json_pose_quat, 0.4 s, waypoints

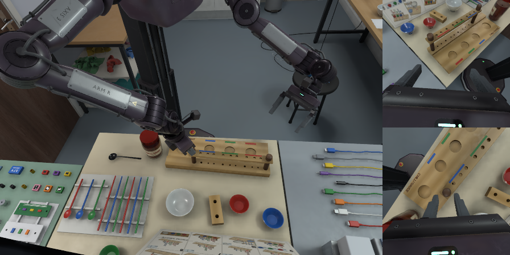R 297 -289 138, 10 29 -95, 93 -36 -1, 34. L 542 -8 157, -24 -66 -71, -94 34 0, 110. Base. Camera 623 -640 831, -41 49 -77, 82 57 -9
{"right": {"position": [0.297, -0.289, 0.138], "rotation": [0.091, -0.815, -0.558, -0.123], "gripper": 0.034}, "left": {"position": [0.542, -0.008, 0.157], "rotation": [0.313, 0.531, -0.757, 0.218], "gripper": 0.110}, "base": [0.000, 0.000, 0.000]}

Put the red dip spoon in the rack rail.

{"right": {"position": [0.237, -0.373, 0.134], "rotation": [0.099, -0.927, -0.354, -0.078], "gripper": 0.022}}
